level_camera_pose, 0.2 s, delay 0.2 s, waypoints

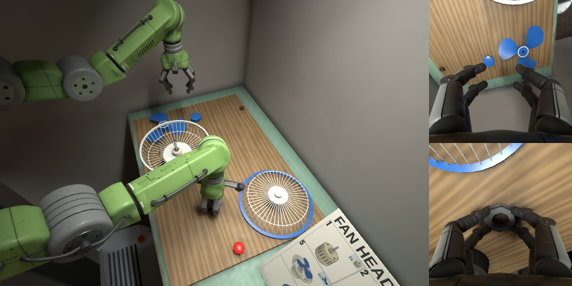R -7 694 339, 0 100 0, -23 0 -97, 33, tips 19 -24 145, 18 25 146, -18 24 146, -18 -25 145. L -136 518 709, 0 100 0, -100 0 -9, 50, tips 19 33 146, 18 -33 147, -18 -32 147, -18 33 147. Base. Camera 1505, -1 76 64, 100 1 0
R498674335500600500477500403033t500500500i500500500m500500500r500500500 L466630427500600500400500491050t500500500i500500500m500500500r500500500 B500500500

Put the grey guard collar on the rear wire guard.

R498667335500600500477500403018t499521492i500468486m500468486r500532486 L466630427500600500400500490050 B500499500
